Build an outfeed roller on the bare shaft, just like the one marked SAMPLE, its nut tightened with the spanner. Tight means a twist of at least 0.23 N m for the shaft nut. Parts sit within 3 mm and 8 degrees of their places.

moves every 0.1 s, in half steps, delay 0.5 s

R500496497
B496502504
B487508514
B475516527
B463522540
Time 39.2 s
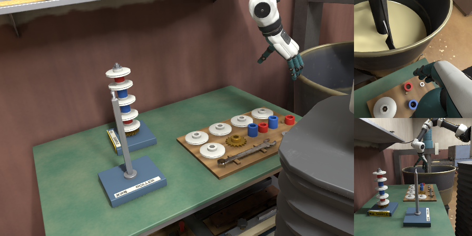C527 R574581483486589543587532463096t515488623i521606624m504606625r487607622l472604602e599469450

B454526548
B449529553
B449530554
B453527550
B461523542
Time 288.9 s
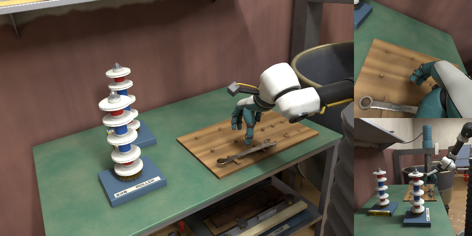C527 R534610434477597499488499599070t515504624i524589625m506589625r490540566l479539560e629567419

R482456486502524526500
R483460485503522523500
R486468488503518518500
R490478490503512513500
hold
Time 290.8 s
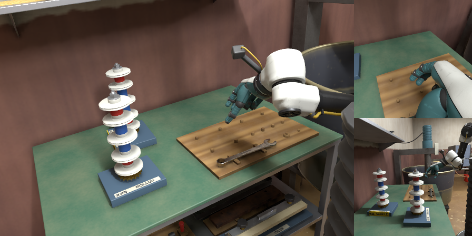C527 R527591430445582514524500597071t515504624i524589625m506589625r490540566l479539560e622580399

done
